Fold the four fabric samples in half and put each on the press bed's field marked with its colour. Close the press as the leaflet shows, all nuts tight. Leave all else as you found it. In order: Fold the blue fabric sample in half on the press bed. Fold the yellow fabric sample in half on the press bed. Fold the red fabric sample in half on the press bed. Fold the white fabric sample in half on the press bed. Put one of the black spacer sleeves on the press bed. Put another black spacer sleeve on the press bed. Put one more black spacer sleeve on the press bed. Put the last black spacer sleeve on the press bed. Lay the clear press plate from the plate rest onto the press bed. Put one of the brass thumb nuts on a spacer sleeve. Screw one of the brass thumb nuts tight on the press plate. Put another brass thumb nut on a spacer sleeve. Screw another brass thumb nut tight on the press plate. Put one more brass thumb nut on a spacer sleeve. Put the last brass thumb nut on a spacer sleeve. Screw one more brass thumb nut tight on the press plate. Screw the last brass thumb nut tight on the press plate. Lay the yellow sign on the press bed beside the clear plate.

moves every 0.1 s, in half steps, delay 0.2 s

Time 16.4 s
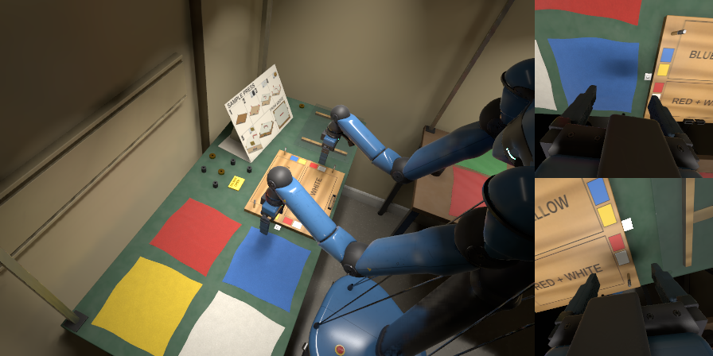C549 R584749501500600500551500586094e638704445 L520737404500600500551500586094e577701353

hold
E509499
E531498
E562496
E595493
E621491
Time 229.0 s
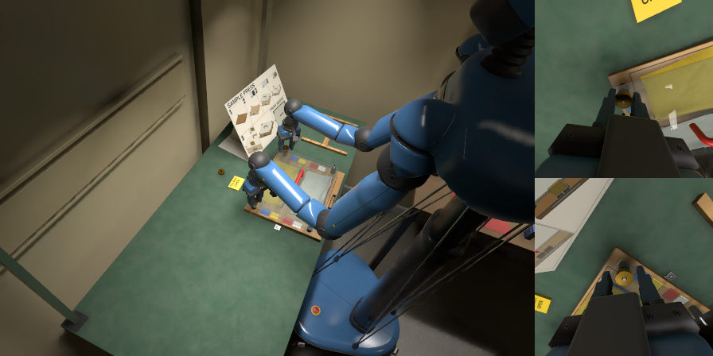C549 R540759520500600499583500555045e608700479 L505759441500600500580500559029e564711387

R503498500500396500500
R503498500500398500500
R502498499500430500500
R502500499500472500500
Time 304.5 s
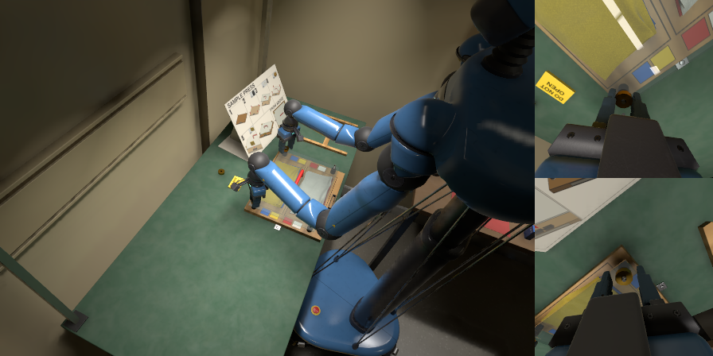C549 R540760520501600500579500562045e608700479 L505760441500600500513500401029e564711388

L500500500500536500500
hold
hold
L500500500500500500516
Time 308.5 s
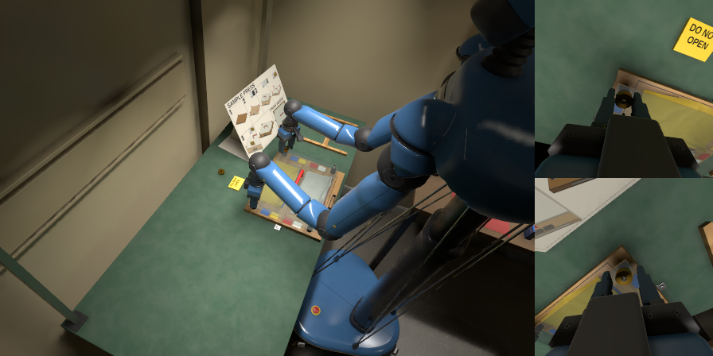C549 R540760520501600500579500562045e608700479 L505760441499600500524500597030e564711387

hold
L500498500500500500493
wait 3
L500498500500516500500
L500498500500546500500
L500498500500570500500
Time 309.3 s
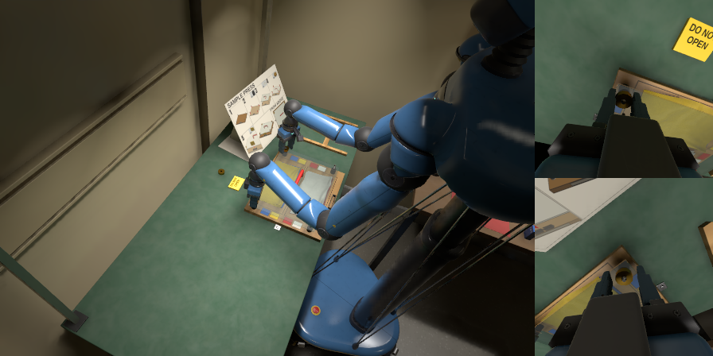C549 R540760520501600500579500562045e608700479 L505760441499600500534500594029e564711387

L500498500500576500500
L500498500500576500500
L500498500500578500500
L500498500500578500500
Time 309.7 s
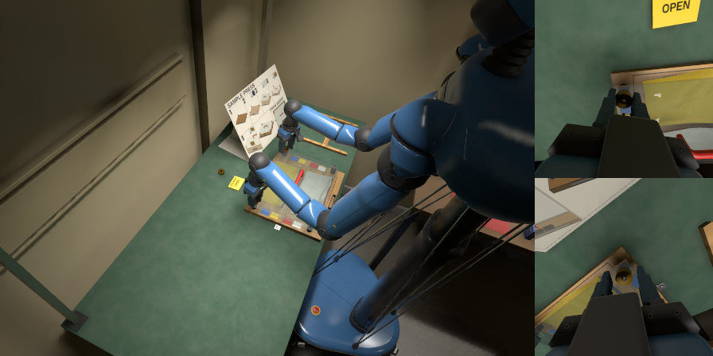C549 R540760520501600500579500562045e608700479 L505760441499600501580500560029e564711387

L500498500500578500500
L500498500500578500500
L500498500500578500500
L500498500498578501500
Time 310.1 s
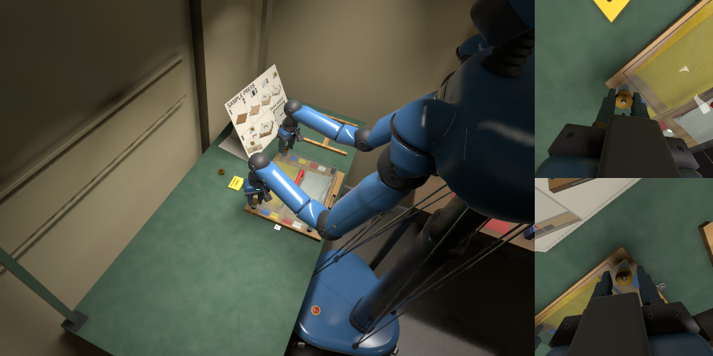C549 R540760520501600500579500562045e608700479 L505760441500600501599500512029e564711387

L500498500498578501500
L500498500500578500500
L500498500500578500500
L500498500500576500500
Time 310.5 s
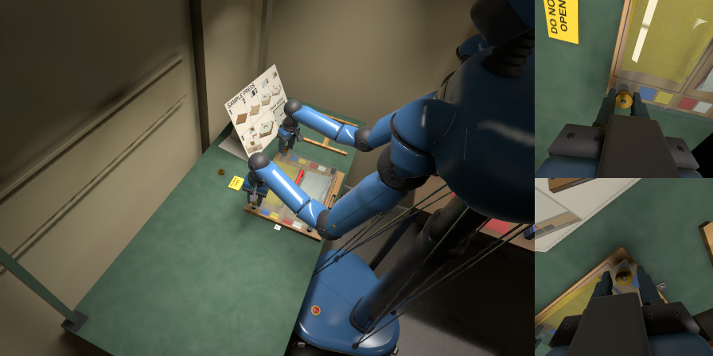C549 R540760520501600500579500562045e608700479 L505760441500600500585500447029e564711387

L500498500500576500500
L500498500500578500500
L500498500500578500500
L500498500500578500500
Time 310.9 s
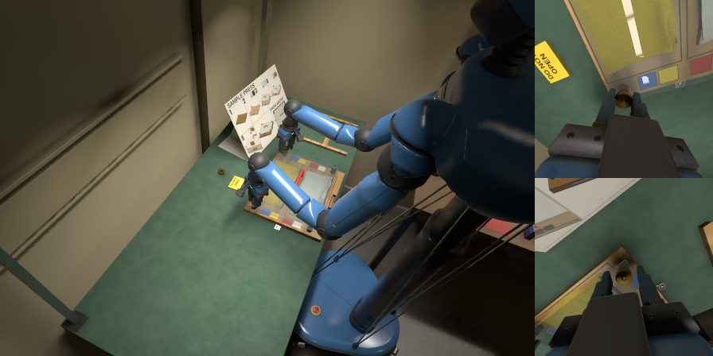C549 R540760520501600500579500562045e608700479 L505760441500600500547500412029e564711387

L500498500500578500500
L500498500500578500500
L500498500500562500500
L500498500500532500500
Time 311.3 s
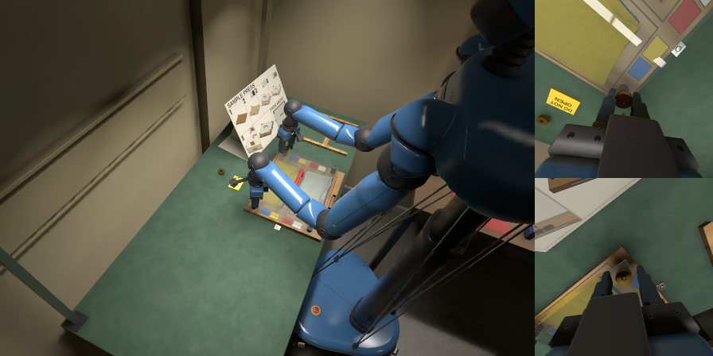C549 R540760520501600500579500562045e608700479 L505760441500600500484500401029e564711387

hold
hold
L500500500500500500516
hold
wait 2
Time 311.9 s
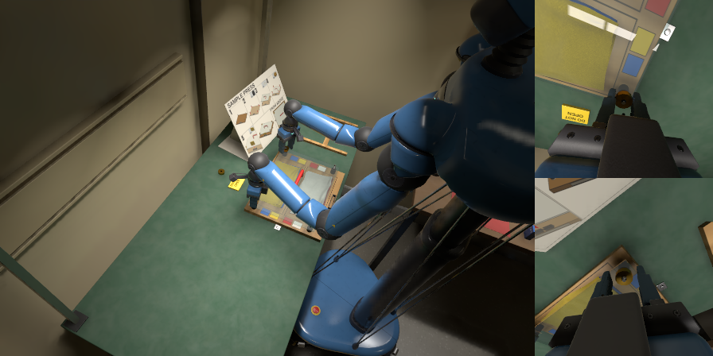C549 R540760520501600500579500562045e608700479 L505760441500600500475500403029e564711388

hold
hold
hold
L502498499500480500500
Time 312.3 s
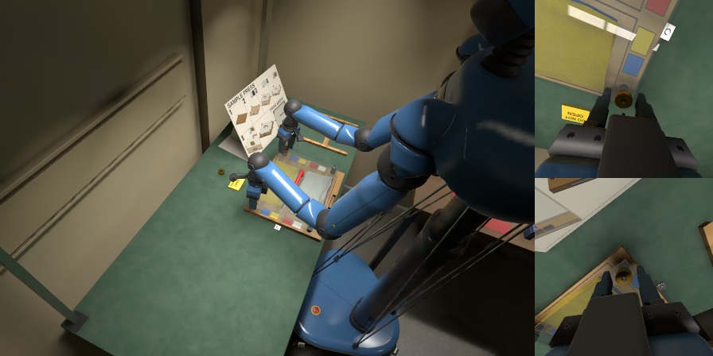C549 R540760520501600500579500562045e608700479 L505760441500600500475500403045e564711388

L502498499500436500500
L500500500500406500500
L500500500500396500500
L500500500500394500500
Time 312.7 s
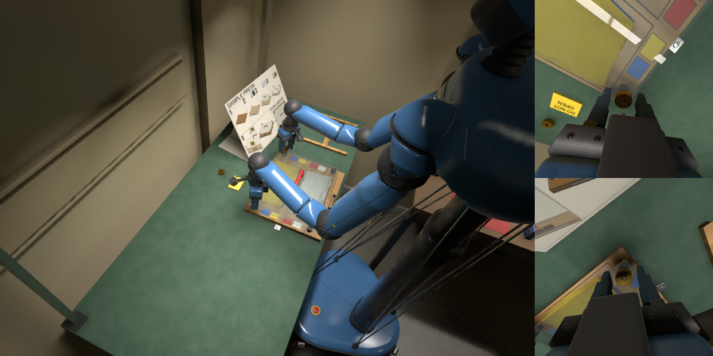C549 R540760520501600500579500562045e608700479 L505760441500600500517500401045e564711387

L502500499500394500500
L503500500500394500500
L501498502500394500500
L500498500500394500500
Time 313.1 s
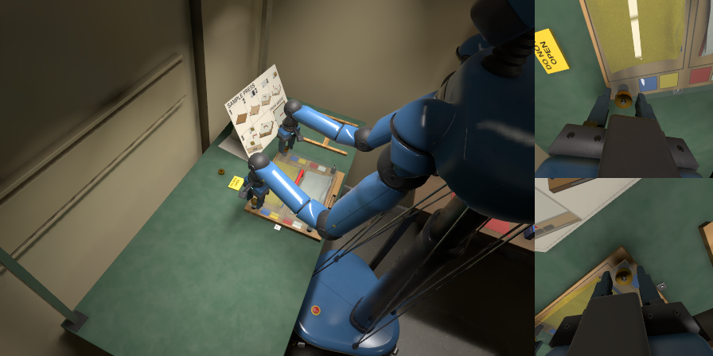C549 R540760520501600500579500562045e608700479 L506760441500600501583500445045e564711387

L499500498500394500500
L499500498500394500500
L500500500500394500500
L500500500500394500500
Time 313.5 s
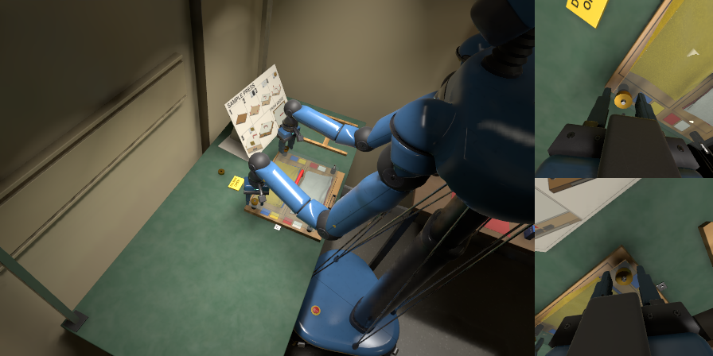C549 R540760520501600500579500562045e608700479 L505760441499600500597501523045e564711387

L500500500500394500500
L500498500500394500500
L502498499500402500500
L502500499501440502500
